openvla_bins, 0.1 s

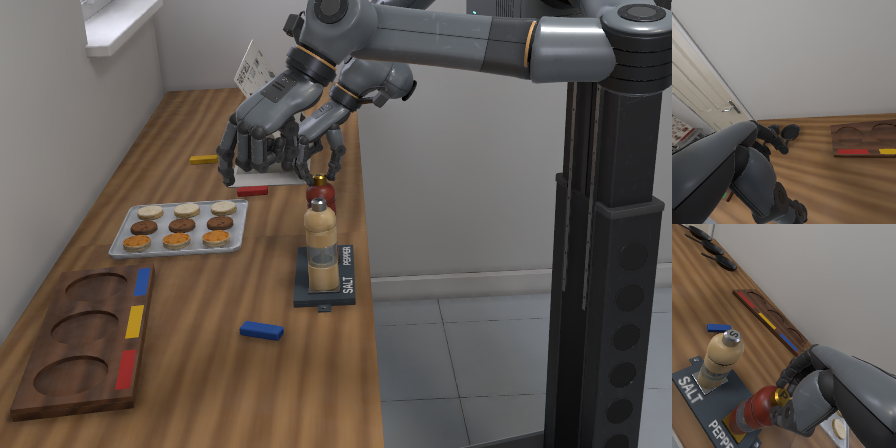R -29 -92 1626, 6 90 42, -96 17 -23, 24, tips 17 28 124, 26 69 125, 6 67 124, -14 42 57. L -98 -70 1127, -6 83 55, 77 -31 55, 46, tips 17 -4 124, 27 -88 125, 6 -44 75, -13 -40 66. Base. Camera 1610, -6 -91 -41

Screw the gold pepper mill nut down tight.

128 128 128 127 91 111 76 128 128 128 128 128 128 128 128 128 128 128 130 128 128 128 128 128 128 121 128 128 128 128 128 128 128 128 128 128 128 128 128 128 128
